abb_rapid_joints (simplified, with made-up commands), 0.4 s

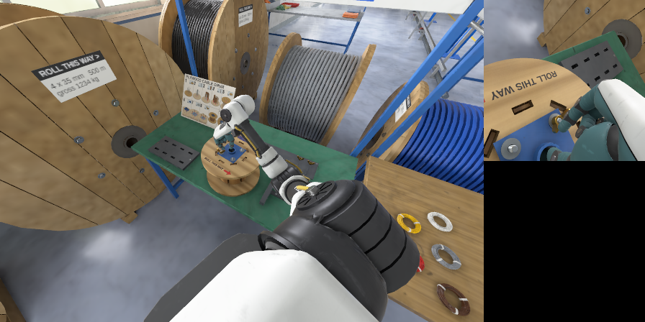R joints 23 30 102 47 -98 -33, 483 -339 1010, -7 -16 -98, 71 68 -16, 10, tips 15 29 124, 15 65 126, 6 43 74, -10 40 66, -21 40 59. Torso joints 450. Base. Head -41 51. Camera 49 -55 1546, 47 -41 -78, -66 -76 0
MoveAbsJ [23.0,29.5,102.0,46.6,-98.4,-33.3], v10, fine, tool0;
g_MoveTo 10.3;
Set_thumb [15.2,28.7,124.5];
Set_index [15.2,64.7,125.5];
Set_middle [6.3,43.4,74.3];
Set_ring [-9.6,40.0,65.8];
Set_little [-21.1,39.6,59.0];
Set_torso [449.6];
Set_base [0.0,0.0,0.0];
Set_head [-40.9,51.0];

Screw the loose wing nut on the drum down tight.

MoveAbsJ [29.7,28.8,91.0,61.0,-102.5,-69.8], v150, fine, tool0;
g_MoveTo 0.0;
Set_thumb [15.2,35.3,123.4];
Set_index [15.8,57.9,124.3];
Set_middle [6.2,43.3,73.8];
Set_ring [-9.6,39.3,65.6];
Set_little [-21.7,39.2,58.4];
Set_base [-0.1,0.0,0.0];
